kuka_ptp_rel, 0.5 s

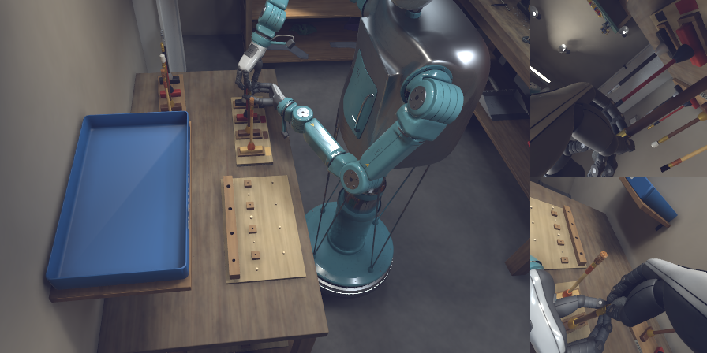R joints 112 52 -123 124 61 -40 49, 435 -159 246, -1 0 -100, 80 61 -1, 6, tips 15 36 124, 24 53 125, 6 61 125. L joints 22 1 -64 88 -68 -12 -1, 439 -180 203, 96 -27 0, 26 96 -11, 5, tips 12 -21 126, 20 -40 112, 5 -41 113. Torso joints 393. Base. Camera 538 928 1104, -10 -63 -77, -99 11 4

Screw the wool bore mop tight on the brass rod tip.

R: PTP_REL {A1 -10.70, A2 -15.68, A3 12.62, A4 0.47, A5 -5.85, A6 -47.16, A7 61.26}
R: GRIP(0.0)
R: SET_thumb({thumb_x 0.0, thumb_y 2.1, thumb_z -1.0})
R: SET_index({index_x 0.0, index_y -1.2, index_z -1.1})
L: PTP_REL {A1 -1.06, A2 -0.58, A3 1.14, A4 -0.75, A5 -2.06, A6 1.25, A7 0.91}
L: GRIP(0.0)
L: SET_index({index_x 1.0, index_y -3.3, index_z 5.4})
SET_torso({t1 3.2})
